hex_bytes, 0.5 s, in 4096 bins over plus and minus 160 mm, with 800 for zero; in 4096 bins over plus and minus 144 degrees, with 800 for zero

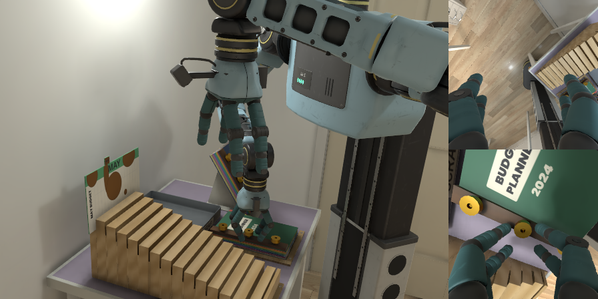R 104 601 1042, 0 100 0, 100 0 10, 33, tips 19 -25 132, 19 24 131, -19 24 131, -19 -24 131. L 21 220 620, 0 100 0, -40 0 92, 112, tips 19 66 131, 19 -66 131, -19 -66 131, -19 66 131. Base. Camera 663, 2 33 94, 100 -6 0

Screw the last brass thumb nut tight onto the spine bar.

8718C88058057FC4A2B3F800800800800800800800800800800800800800800800800800800000800800800800800800800800800800800800800800800
